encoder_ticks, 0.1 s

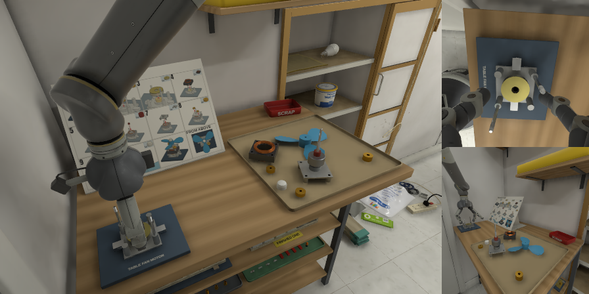R joints -37 71 16 64 -35 56 41, 543 491 70, 0 0 -100, 100 1 0, 76, tips 0 -52 176, 30 125 157, 0 47 178, -30 119 162. Torso joints 903. Base. Camera 117 463 488, 78 -32 -55, -41 -91 -5
1628,2851,2229,2774,1647,2689,2511,76,0,-52,176,30,125,157,0,47,178,-30,119,162,903,0,0,2048

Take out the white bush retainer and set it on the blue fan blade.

1625,2874,2224,2764,1649,2670,2519,67,0,-46,176,30,125,157,0,42,178,-30,124,156,903,0,0,2048
